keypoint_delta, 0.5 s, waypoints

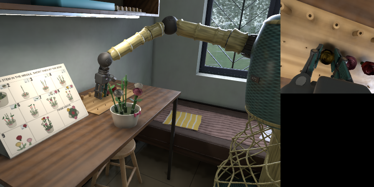R -241 455 1218, -18 98 10, 47 -1 88, 36. Camera 493, 1 34 94, 100 -2 0

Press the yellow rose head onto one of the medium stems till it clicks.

R501468496506500508497500491
